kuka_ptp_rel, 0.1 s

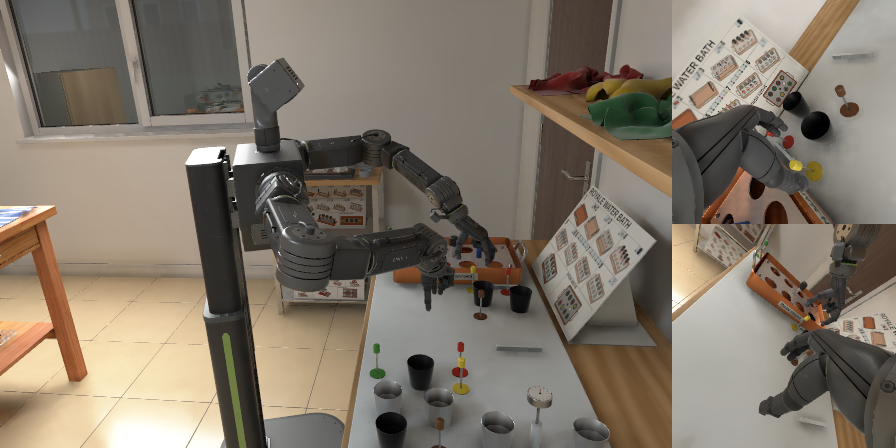R joints 47 91 -60 124 100 -45 -31, 397 -296 127, 3 -1 -100, 55 84 0, 66, tips 13 0 105, 20 78 105, 5 79 105, -8 34 55, -18 33 50. L joints 94 7 -109 78 71 -44 46, 576 -97 119, -1 0 -100, -80 60 1, 66, tips 13 0 104, 20 -79 106, 5 -79 105, -8 -33 56, -18 -33 50. Torso joints 749. Base. Camera 61 -1298 709, 11 93 -35, 99 -14 -6

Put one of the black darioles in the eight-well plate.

R: PTP_REL {A1 0.08, A2 3.77, A3 -2.48, A4 -0.92, A5 5.26, A6 1.77, A7 -5.64}
R: GRIP(65.8)
L: PTP_REL {A1 -1.07, A2 -2.16, A3 1.19, A4 -2.92, A5 -0.10, A6 -0.87, A7 -0.95}
SET_torso({t1 -1.2})
